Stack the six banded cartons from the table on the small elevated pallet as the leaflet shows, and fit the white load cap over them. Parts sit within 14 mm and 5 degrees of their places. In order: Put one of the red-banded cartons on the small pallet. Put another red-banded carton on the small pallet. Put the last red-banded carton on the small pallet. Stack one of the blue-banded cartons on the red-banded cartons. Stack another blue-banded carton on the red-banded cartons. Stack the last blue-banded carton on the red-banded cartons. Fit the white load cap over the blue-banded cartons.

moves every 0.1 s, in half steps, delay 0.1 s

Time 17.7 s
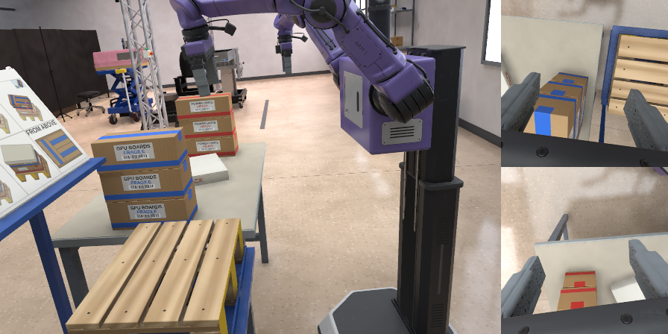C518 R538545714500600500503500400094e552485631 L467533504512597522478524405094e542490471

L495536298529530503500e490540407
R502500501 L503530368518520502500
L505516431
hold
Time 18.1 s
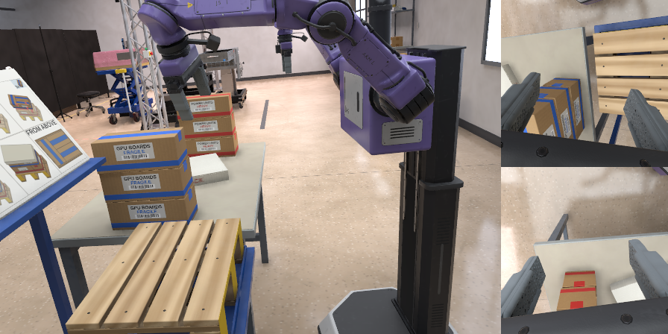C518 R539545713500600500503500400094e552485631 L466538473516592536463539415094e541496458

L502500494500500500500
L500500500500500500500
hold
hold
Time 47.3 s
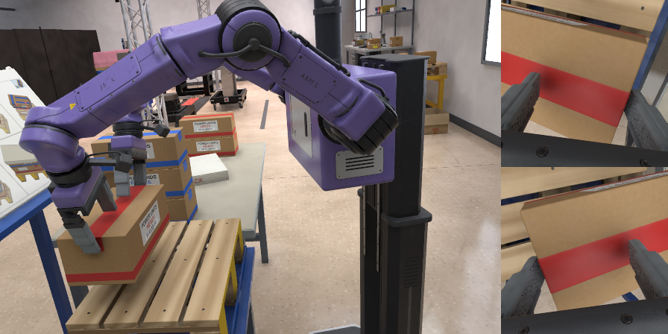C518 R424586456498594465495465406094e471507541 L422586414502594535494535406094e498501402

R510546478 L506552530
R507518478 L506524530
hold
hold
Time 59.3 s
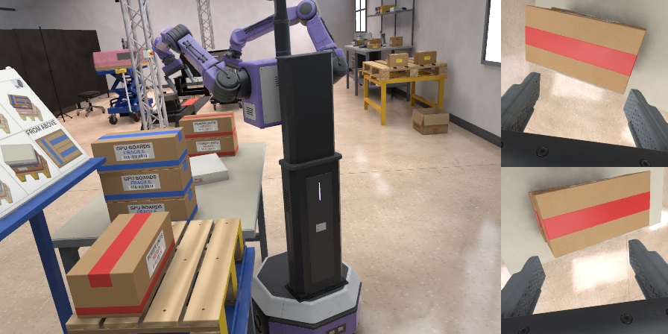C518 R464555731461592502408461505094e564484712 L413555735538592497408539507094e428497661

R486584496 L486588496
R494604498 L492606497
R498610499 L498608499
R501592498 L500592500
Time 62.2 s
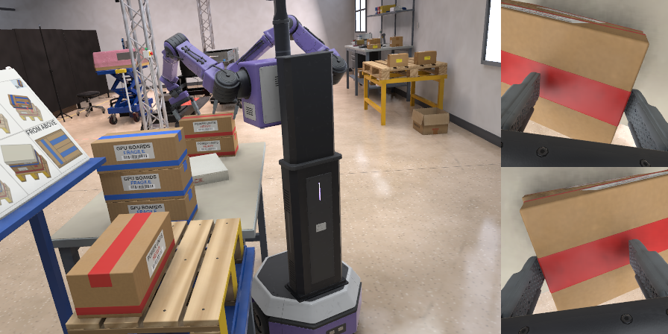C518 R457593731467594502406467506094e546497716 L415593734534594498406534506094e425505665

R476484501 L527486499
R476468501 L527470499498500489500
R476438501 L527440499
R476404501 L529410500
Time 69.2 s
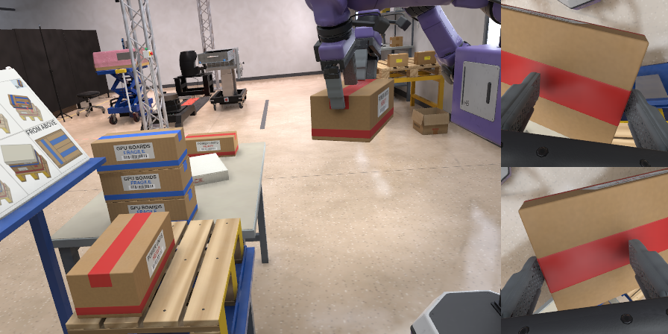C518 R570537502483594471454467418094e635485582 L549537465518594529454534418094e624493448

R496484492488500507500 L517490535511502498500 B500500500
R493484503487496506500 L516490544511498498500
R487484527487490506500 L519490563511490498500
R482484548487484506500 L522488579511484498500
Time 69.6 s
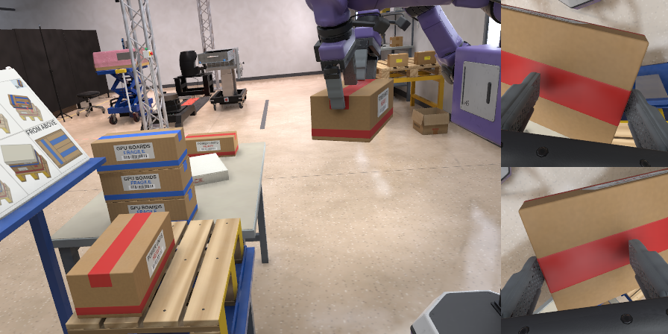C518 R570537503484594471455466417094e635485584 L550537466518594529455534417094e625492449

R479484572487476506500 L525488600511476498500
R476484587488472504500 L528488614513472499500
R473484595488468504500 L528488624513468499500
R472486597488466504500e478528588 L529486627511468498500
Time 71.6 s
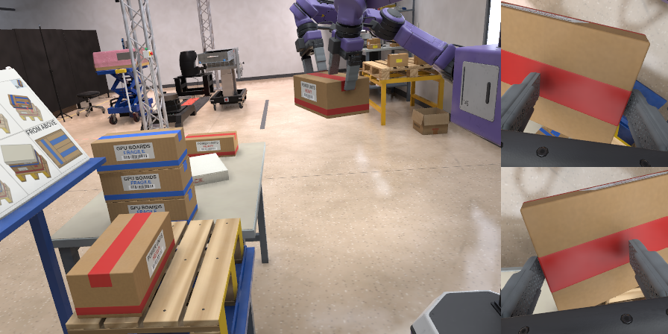C518 R551537573510594466523465409094e624502618 L562537531491594533524534409094e644478481

R512488474
hold
B503500501
B512500504
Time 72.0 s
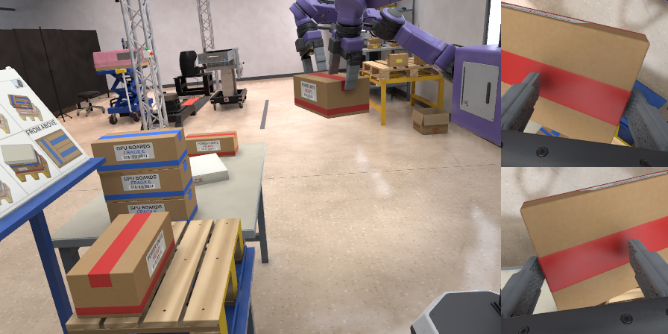C518 R551537573510594466523465409094e623502618 L562537531491594533524534409094e644478481

B526500509
B539501517
B550501523
B558502524
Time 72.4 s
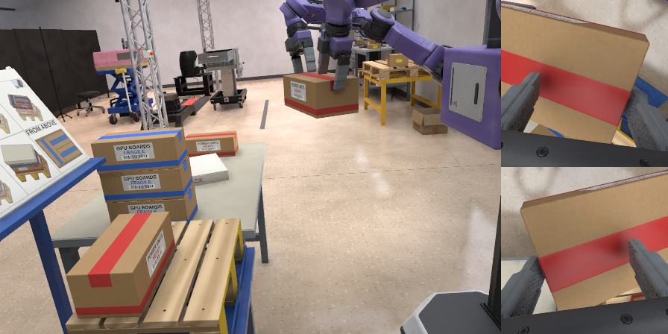C518 R535536569511594466526465410094e606502617 L547537528490594533527534410094e631478480

B563502524
R513486473 B564502525
B562502523
L503484521 B558502521
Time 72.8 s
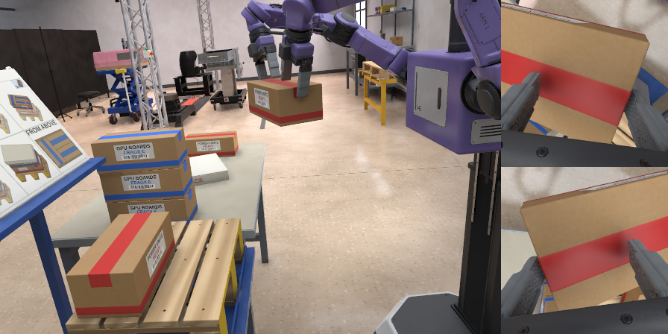C518 R506537559513594467532465412094e574502611 L521537519488594532533534412094e608478477

B550502517
B540502513
B527501508
B513501502
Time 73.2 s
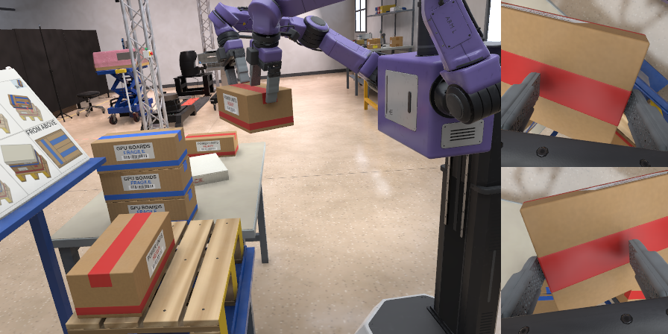C518 R486538551515594468536465414094e553502606 L503538511487594532537534414094e593478473

B508501501
B515501504
B529501508
R502494472 B542501512
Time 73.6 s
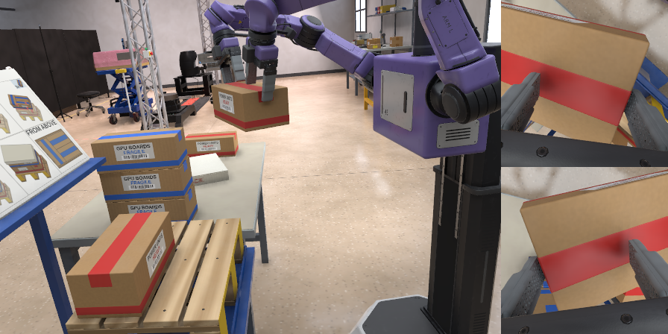C518 R483535549514594468538465414094e545502605 L500536510485594531537535414094e587478472

B553502516
B560502519
B564502519
B564502518
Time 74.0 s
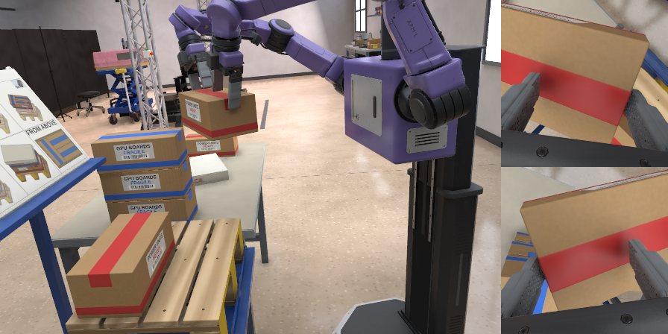C518 R455537537517594469542465416094e517503597 L474537498485594531543535416094e566478467

B561502518
B555501516
B547501513
B536501511
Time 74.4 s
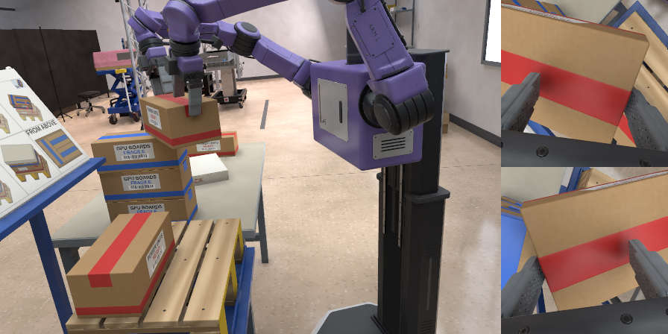C518 R431537524519594470546465419094e490502588 L452538487483594530547535419094e546478460

R527482482 B523501507
hold
hold
hold
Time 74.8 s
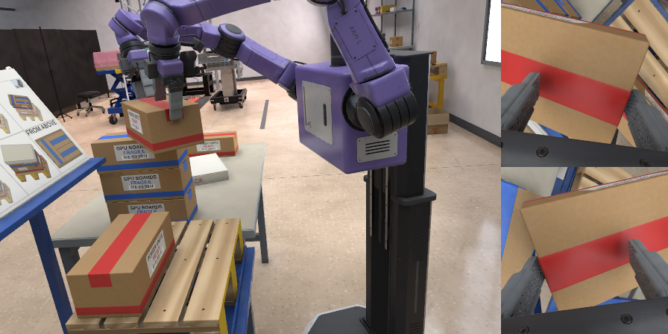C518 R426537522519594470547465419094e484503586 L447537485483594530547535419094e541478459

hold
hold
hold
hold
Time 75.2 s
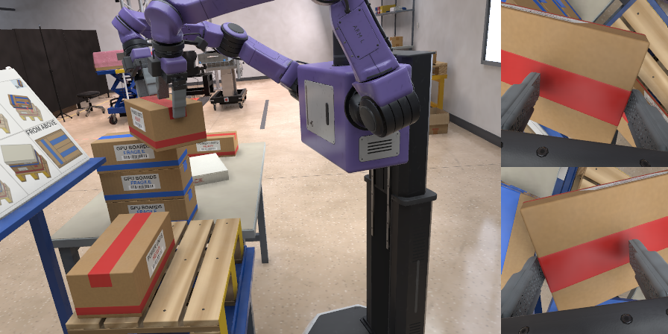C518 R426537521519594470547465419094e484502585 L448537485483594530548535419094e541478459

hold
hold
hold
hold
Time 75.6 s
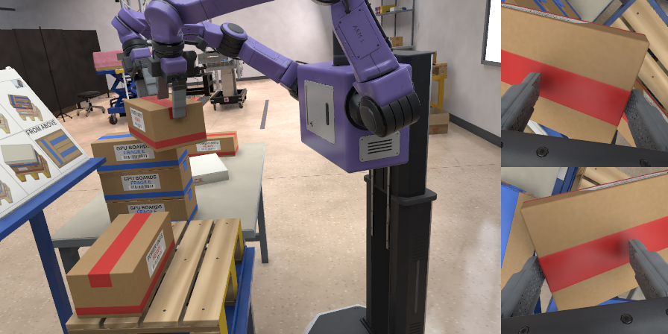C518 R427537522519594470547465419094e484502585 L448537485483594530548535419094e542478459

B500500500
L496486521
hold
R522486478 L498484521
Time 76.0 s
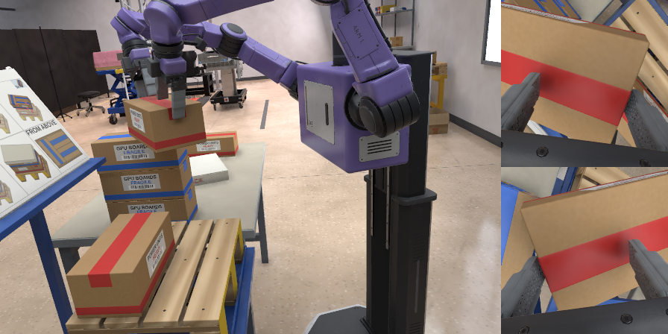C518 R426537522519594470547465419094e484502585 L448537485483594530548535419094e542478459

R523486469491500496500 L497486512508502506500
R528486458491502496500 L497486501510504507500
R536486438491508496500 L500486478510508507500
R547486418489512498500 L505486456510514507500
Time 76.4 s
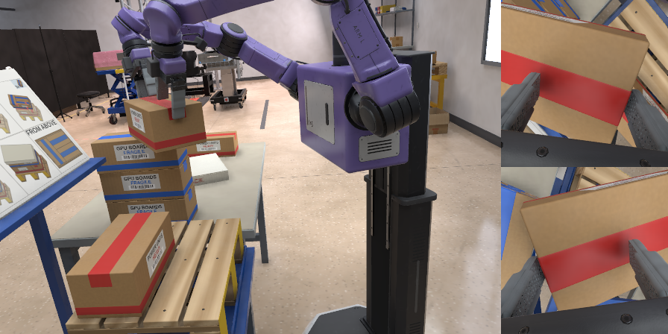C518 R427537519518594470546465418094e484502585 L448537482483594530546535418094e542478457

R558486397489518498500 L511486433510520507500
R565486383489522498500 L513486415510524507500
R569486373491524496500e513478466 L514486406509526504500
R570486369491526496500e513480458 L515486405509526504500
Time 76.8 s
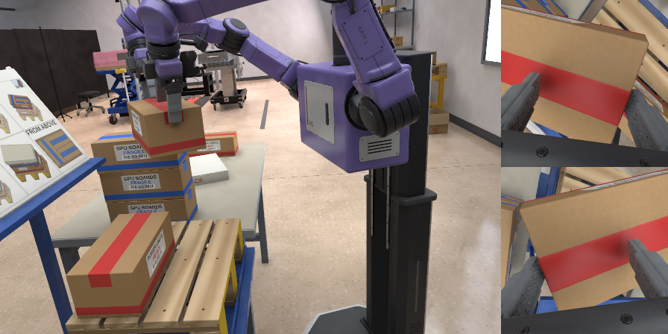C518 R434537506514594468536465413094e487498581 L450537467487594532536535413094e542478447

R570486369489526498500 L514486406509528504500
R570484369488526497500 L514488406511528505500
R570486369488528497500 L515488409511528505500
R571484367488528497500 L515488409511528505500
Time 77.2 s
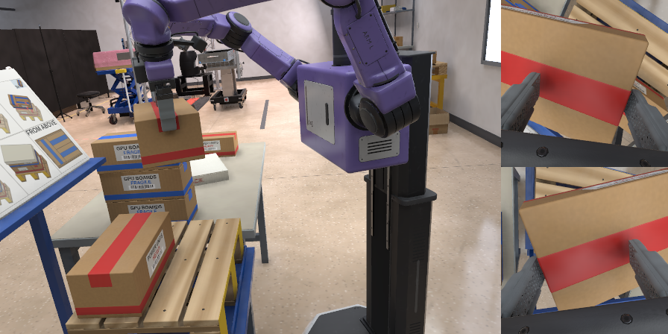C518 R442537489509594467523466409094e490494573 L453537448492594534523534409094e541480436

R569486366488528497500 L516490410511530505500
R568486365487528498500 L516490410511530505500
R566486367488528500500 L517490413509530504500
R564486370488528500500e530498419 L516490417511530502500
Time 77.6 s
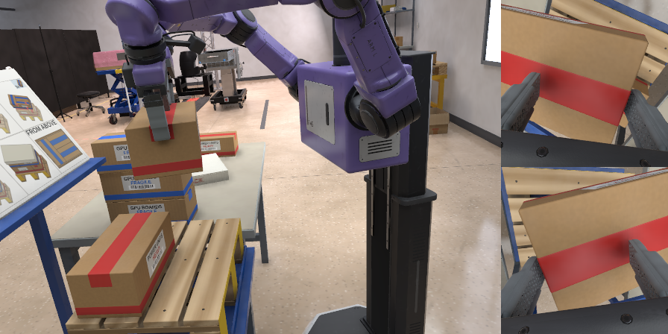C518 R450537471503594466510466406094e494491561 L455537429497594534510534407094e540485426

R560486379487526498500 L516488429511528502500
R552486393487524498500 L514490442512524503500
R539486415486518500500 L510492466512518503500
R529490438486512500500 L508494488512514503500
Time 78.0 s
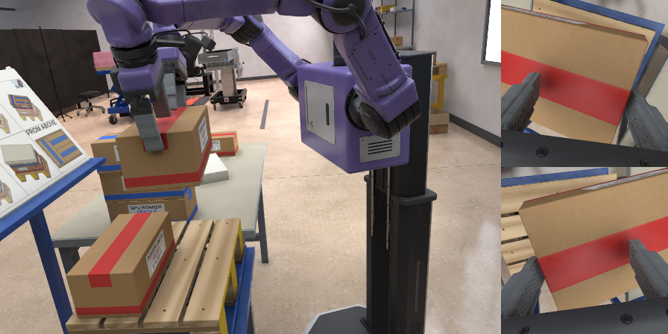C518 R457537457499594466498466406094e498492549 L457537414502594535499535406094e537490420

R520504458486508500500 L503510509
R513526473 L502528523
R510556478 L502560530
R506584480 L502586530
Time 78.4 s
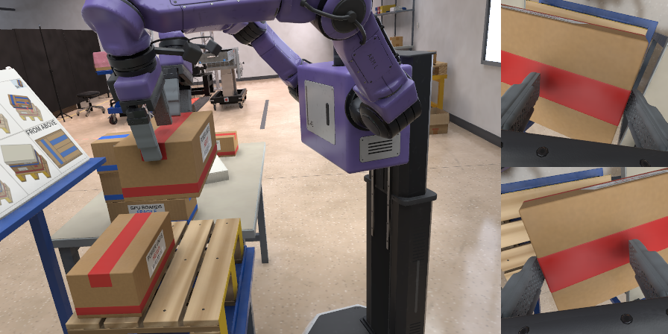C518 R459542454498594466496466406094e499492548 L457542411502594535496535406094e537491418

R506606480 L502610530
R506618480e474522502 L502622530
R508622481e472528496 L502628533
R508624481e471534490 L502630533
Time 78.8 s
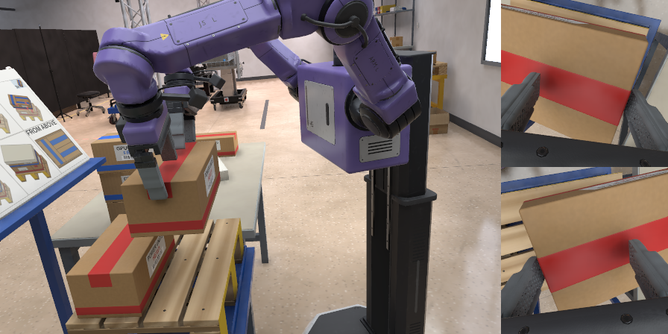C518 R459562454498594466496466406094e496495548 L457562411502594535496535406094e536494415

R508624481e472538484 L504632534
R509622479e473542480 L505630532
R509612479 L505620532
R507596478 L503604531
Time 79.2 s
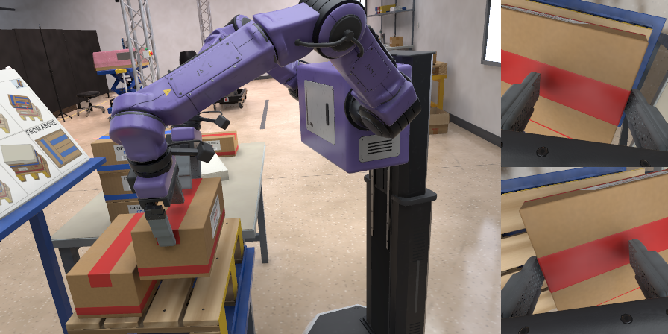C518 R459584454498594466496466406094e492501545 L457584411502594535495535406094e532499412

R506570480 L503578531
R504542479 L503550531
R504516479 L503524531
hold
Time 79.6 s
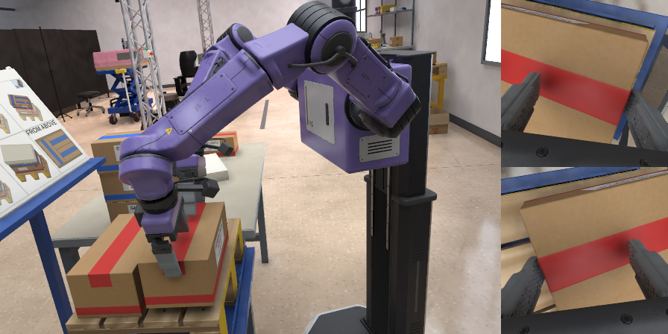C518 R459596454498594466495466406094e490506542 L457595411502594535495535406094e528504411

hold
hold
hold
R499482480 L495490533509504501500
R493482481487504501500 L489492536
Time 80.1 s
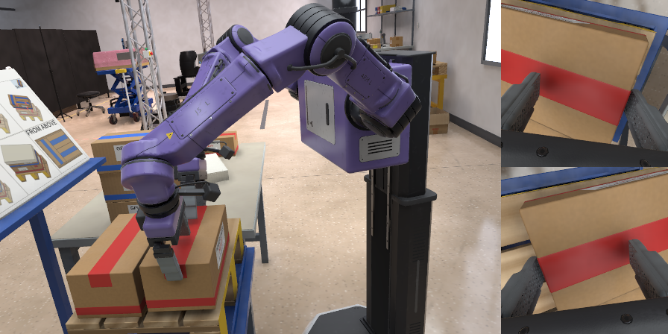C518 R460597454498594466495466406094e490506542 L457596411502594535495535406094e528504411

R488486482 L483496537
R485492483 L481502536512504500500
R487500480 L488508533
R493504478 L492512531
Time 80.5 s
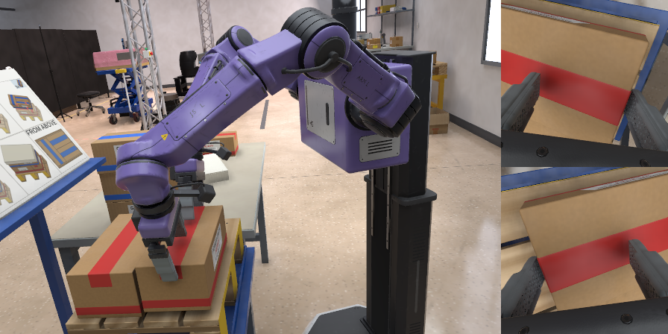C518 R457598455498594466494466406094e489507542 L455597412503594535494535406094e525506412

R499504476 L499510531
R501498477 L502506530
hold
hold
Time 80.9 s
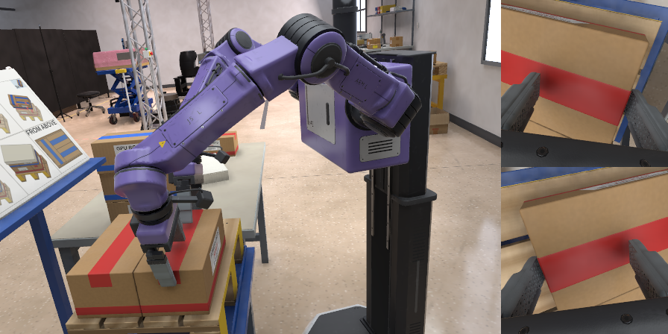C518 R457599455498594466494466406094e488508541 L454599412503594534494534406094e524508412

hold
R504496483 L500498526
R504496491 L500498519
R503496502 L500498507
R504496512 L499498497
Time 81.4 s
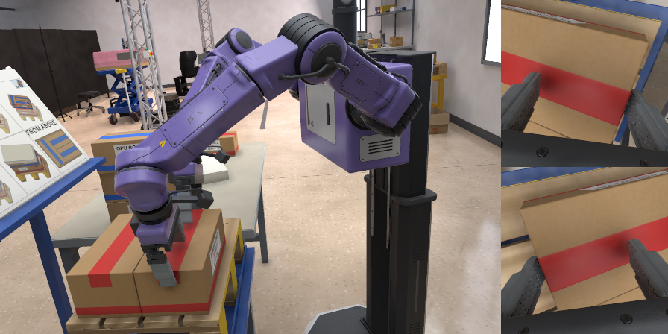C518 R457599455498594465494465407094e488508542 L454599412503594535494535406094e524508412

R506492516 L498494492
R502486518 L499486490
R500470512 L498470492
R501456506 L501456496
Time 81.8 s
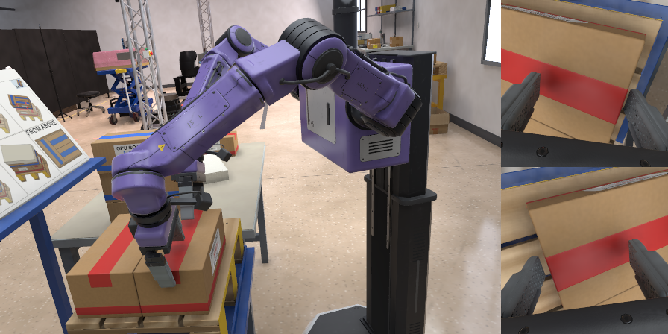C518 R457598457497592461494461408094e488505545 L454598411503592538493539408094e525509410

R501434503 L501434498
R502418501e512470522 L500418500
R503404502500502500500e517466525 L501404503
R507396504500504500500 L499396504500504500500
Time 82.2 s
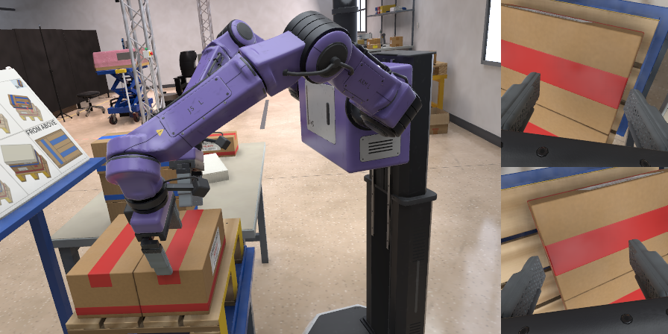C518 R457588457497592461494461408094e490501549 L454588410503592539493539408094e527505411

R514392512500508500500 L502392508500508500500
R524392518500512500500 L501392513500514500500
R537394524501520498500 L503394517500520500500
R543400529501524498500 L503400521500524500500
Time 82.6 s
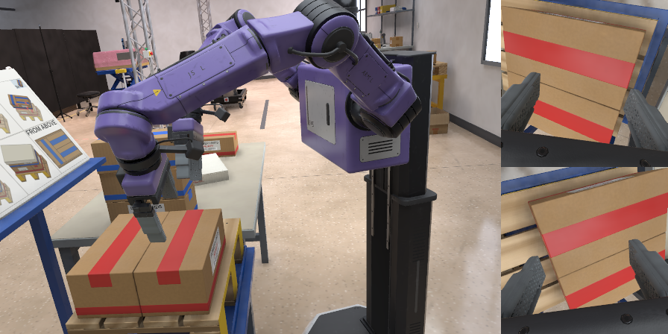C518 R460571459495592461489460409094e497492554 L454571412504592539489539409094e530500413

R545412530501524498500 L502412523500524500500
R540428526500522500500 L502428523499522497500
R531448518500516500500 L501448517499516497500
R519464510500510500500 L500464512501512498500
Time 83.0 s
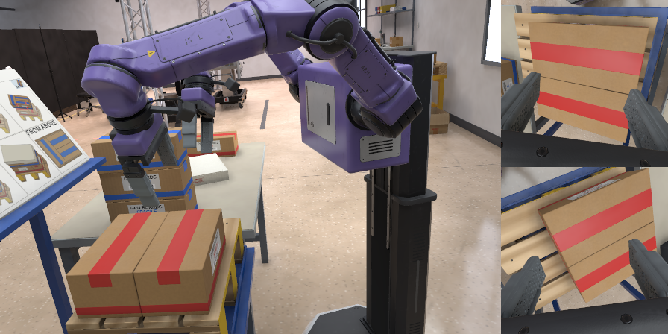C518 R466557463490592462478460411094e507483558 L454557415509592538477539411094e530498416

L499482504500506500500
R503490502 L499492502
hold
hold
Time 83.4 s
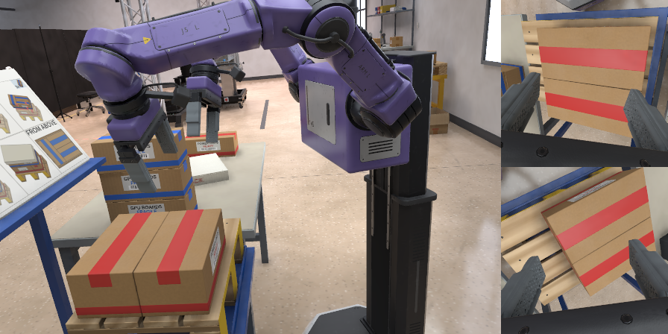C518 R468554464489592462475461412094e509482559 L454554416511592537474539412094e529498417

hold
hold
B498500497
B491500489
B481500477
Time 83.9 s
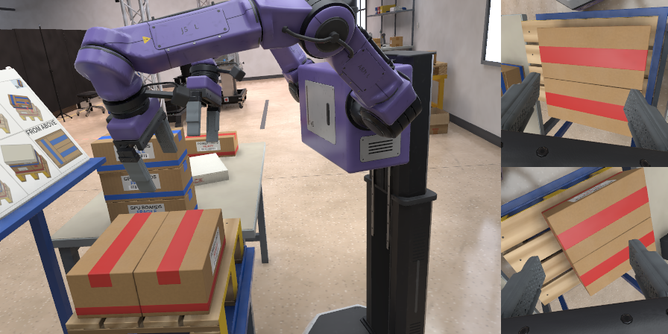C518 R468554465489592462474461412094e510482560 L454554417511592537474539412094e529498418

R504498505 L504496505 B470501464
B461502453
R506496506500502500500 B453502443
L504496505 B446503436
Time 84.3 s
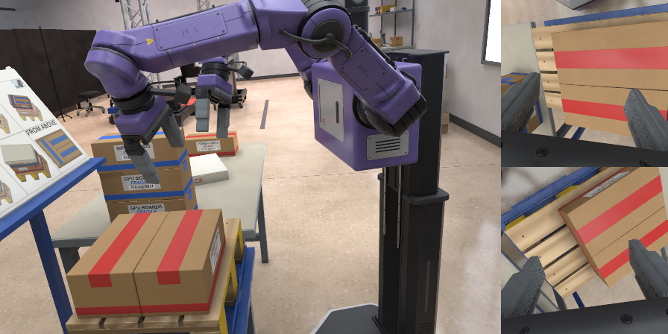C518 R476554480485592464464461415094e531482571 L456554434515592536464539415094e532498427

L502500501 B441504428
R503498499 B437504423
R503498502 B435504422
L502498501 B434505421
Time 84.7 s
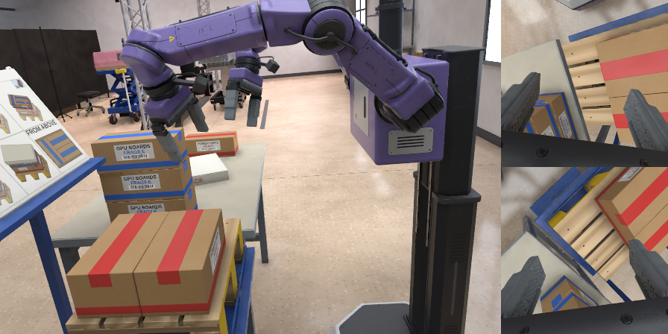C518 R495554505478592468447461425094e569482582 L466554464523592532447539425094e539498442

B436505422
B439504427
B444504434
L498502496 B450503440
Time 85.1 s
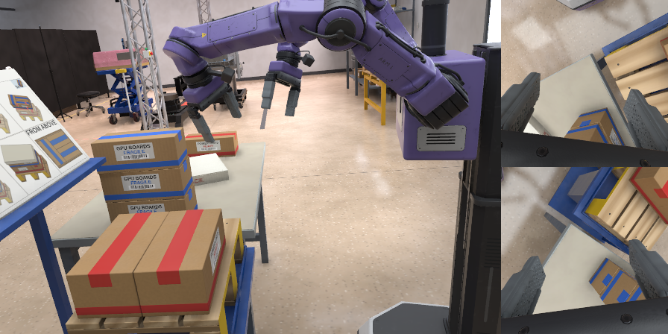C518 R521554526471592474431461439094e609482584 L483554493529592526431539438094e548498455

B458502449
R497502498 L497502498 B467502461
L495502497 B476501471
R494502498 B487501485
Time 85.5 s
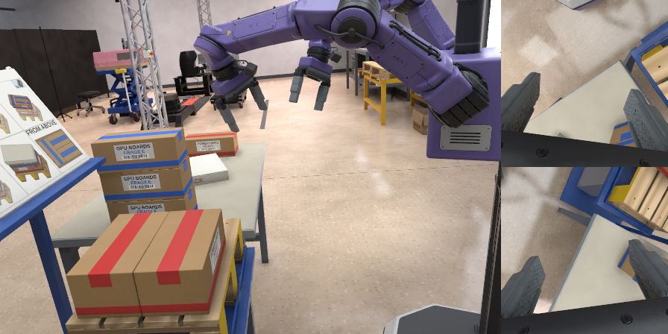C518 R539554536467592478423461449094e632482582 L497554509532592521423538449094e555498461

R495502497500498500500 L494502494 B497501494
B505501496
L496504499 B512501492
B519500487
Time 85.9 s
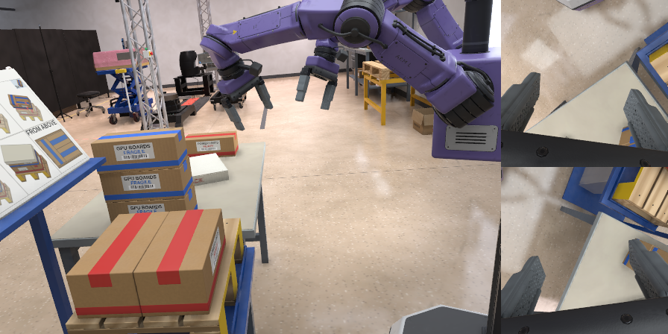C518 R540554537467592479423461450094e631482583 L498554509532592521422539450094e554498462

B525500482
B531500478
B538500476
Re498502506 L498502503 B544499472
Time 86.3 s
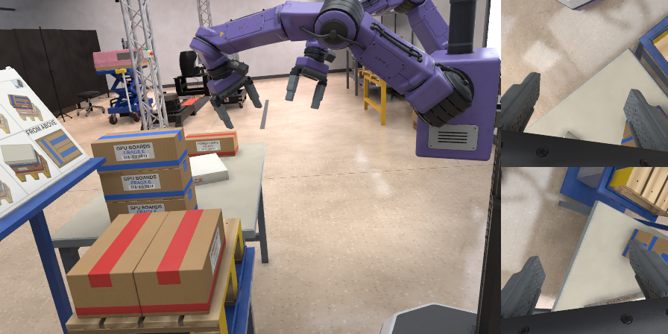C518 R532554547466592480421461453094e624482590 L488554522533592520420539453094e541498473

B549499469
B554498467
R498500506 B558498466
R499500504 B562498463
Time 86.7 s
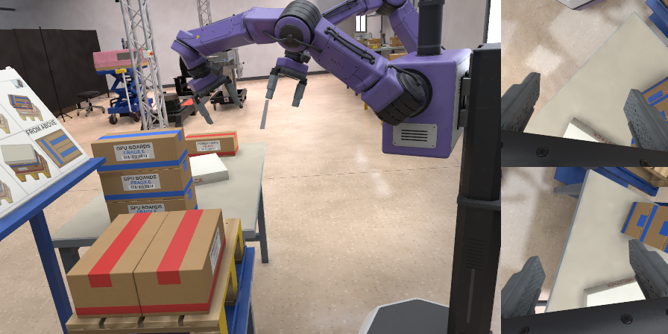C518 R517554568465592483417461460094e612482604 L471554546535592517417539460094e519498494

L499500502 B566497462
B570497460
R499500504500502500500 B572497460
B574497460
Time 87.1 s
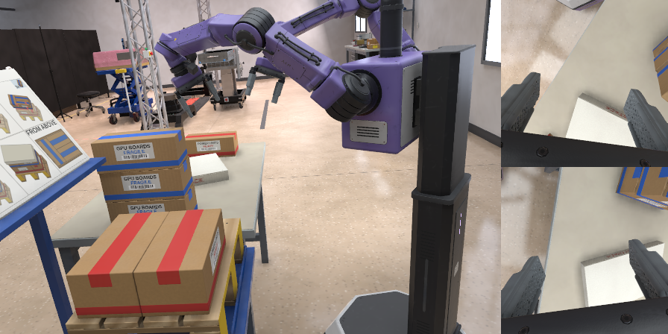C518 R500554597463592487414461469094e598482623 L452554580537592513413539469094e493498524

B575496458
B576496459
B576496460
R502500501 B576497462
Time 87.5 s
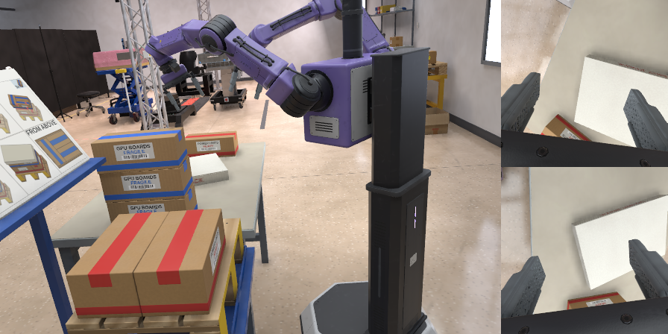C518 R485554632462592492410461480094e585482645 L435554621538592508410539480094e469498560

B575497462
B573497462
B571497462
B568497464
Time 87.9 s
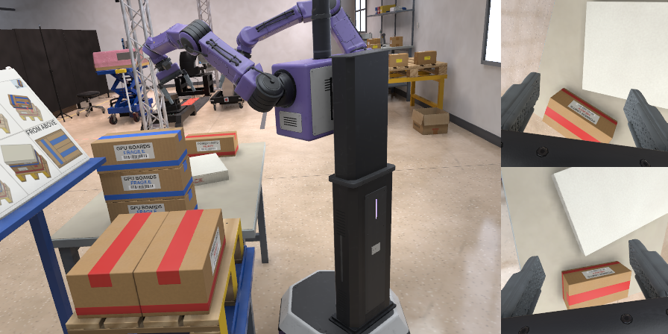C518 R473554667461592496408461491094e575482668 L423554662539592504408539491094e450498597

B565497466
B561497469
B556498472
B551498475
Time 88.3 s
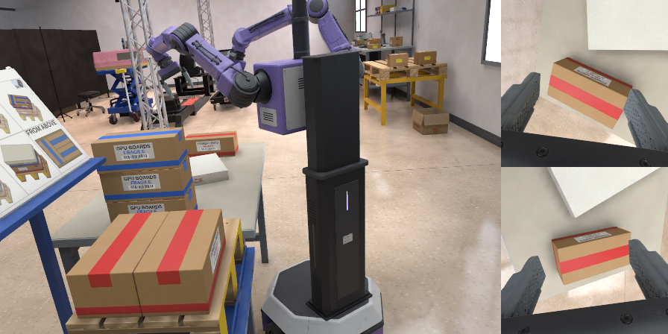C518 R468554699461592500408461500094e569482689 L417554699539592500408539500094e438498630

B546498476
B541498479
B535499483
R501498496 L501498496 B529499487
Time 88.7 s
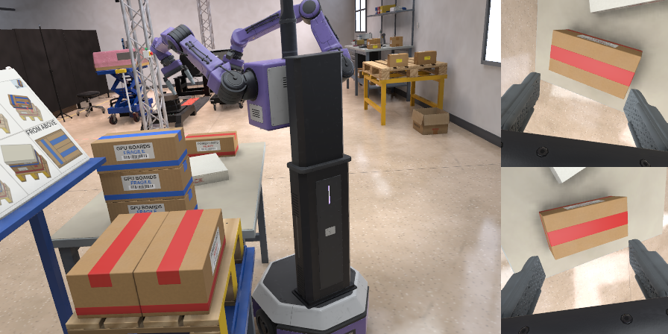C518 R465554721461592503408461507094e566482703 L415554725539592497408539507094e431498653

R499498494 B523499489
B516499493
B509499497
hold
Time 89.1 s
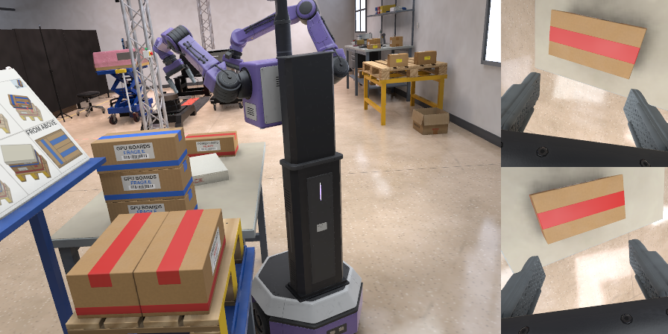C518 R464554731461592504408461510094e564482709 L414554736539592496408539509094e428498662

hold
hold
hold
hold
